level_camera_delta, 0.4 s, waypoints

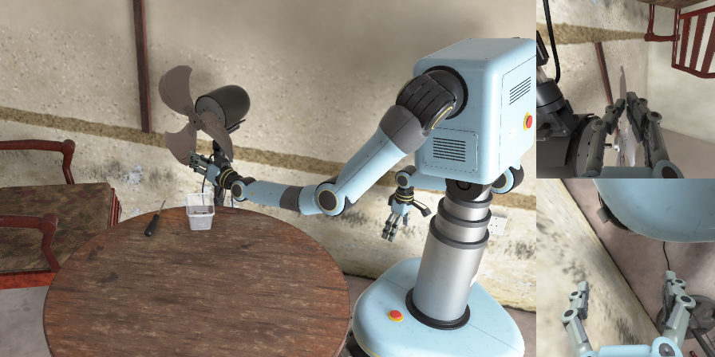R 522 1158 1611, 0 100 0, -66 0 -75, 104. L -193 859 1556, -75 -8 66, -65 -14 -75, 2. Camera 1463, 3 51 86, 100 -5 0

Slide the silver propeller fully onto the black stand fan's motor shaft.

R500500500500500500500 L507501498503493501498
